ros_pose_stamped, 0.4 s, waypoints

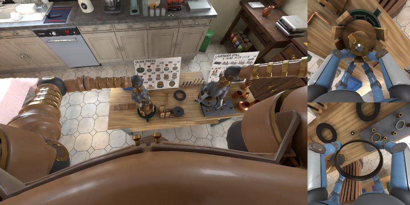R 421 -463 1022, 0 0 -100, -96 -27 0, 140, tips 0 -79 179, 79 0 179, 0 80 179, -80 0 179. L 500 54 918, 0 0 -100, -99 13 0, 30, tips 0 25 178, 25 0 178, 0 -25 178, -25 0 178. Base. Camera 97 -9 1742, 42 -4 -91, -11 -99 0
right_pose: {position: {x: 0.4211, y: -0.4634, z: 1.0216}, orientation: {x: 0.797, y: -0.604, z: 0.000, w: 0.000}}
right_gripper: {position: 0.1401}
right_thumb: {thumb_x: 0.0000, thumb_y: -0.0793, thumb_z: 0.1791}
right_index: {index_x: 0.0794, index_y: 0.0002, index_z: 0.1788}
right_middle: {middle_x: 0.0002, middle_y: 0.0804, middle_z: 0.1791}
right_ring: {ring_x: -0.0800, ring_y: -0.0002, ring_z: 0.1789}
left_pose: {position: {x: 0.4999, y: 0.0536, z: 0.9177}, orientation: {x: 0.660, y: -0.752, z: 0.001, w: 0.001}}
left_gripper: {position: 0.0300}
left_thumb: {thumb_x: 0.0000, thumb_y: 0.0247, thumb_z: 0.1783}
left_index: {index_x: 0.0247, index_y: 0.0003, index_z: 0.1780}
left_middle: {middle_x: -0.0001, middle_y: -0.0249, middle_z: 0.1780}
left_ring: {ring_x: -0.0254, ring_y: 0.0001, ring_z: 0.1784}
base: {forward: 0.0000, left: 0.0000, turn_left: 0.000}

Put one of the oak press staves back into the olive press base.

right_pose: {position: {x: 0.4211, y: -0.4634, z: 1.0223}, orientation: {x: 0.797, y: -0.604, z: 0.000, w: 0.001}}
right_gripper: {position: 0.1253}
right_thumb: {thumb_x: -0.0010, thumb_y: -0.0613, thumb_z: 0.1777}
right_index: {index_x: 0.0454, index_y: 0.0033, index_z: 0.1748}
right_middle: {middle_x: -0.0018, middle_y: 0.0435, middle_z: 0.1751}
right_ring: {ring_x: -0.0420, ring_y: 0.0029, ring_z: 0.1740}
left_pose: {position: {x: 0.4994, y: 0.0529, z: 0.9628}, orientation: {x: 0.656, y: -0.755, z: 0.001, w: 0.001}}
left_gripper: {position: 0.0298}
left_thumb: {thumb_x: 0.0000, thumb_y: 0.0256, thumb_z: 0.1789}
left_index: {index_x: 0.0261, index_y: 0.0002, index_z: 0.1785}
left_middle: {middle_x: -0.0002, middle_y: -0.0258, middle_z: 0.1788}
left_ring: {ring_x: -0.0259, ring_y: -0.0001, ring_z: 0.1788}
base: {forward: 0.0001, left: 0.0000, turn_left: 0.000}
